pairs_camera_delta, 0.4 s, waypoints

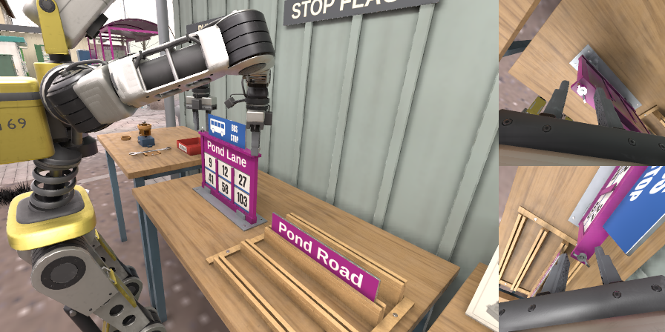R 19 -51 792, -3 94 35, 11 -35 93, 41. L -187 -154 1047, -2 94 35, 94 14 -32, 40. Base. Camera 493, 3 -94 -35

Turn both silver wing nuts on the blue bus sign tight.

R: position x=+0 y=-10 z=-3 rotation rx=+0.0 ry=+0.0 rz=-0.1 | L: position x=+0 y=-10 z=-4 rotation rx=-0.1 ry=+0.4 rz=+0.1 grip=+1
